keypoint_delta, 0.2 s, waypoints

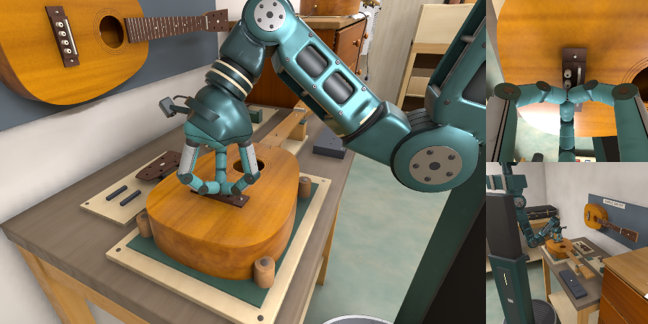R -40 252 351, -4 100 -4, 85 6 53, 3, tips 0 -10 136, 9 5 137, -8 5 137. Base. Camera 343, -1 50 87, 100 2 0

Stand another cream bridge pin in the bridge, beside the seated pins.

R500501500504500502496499497t500499500 B500500500
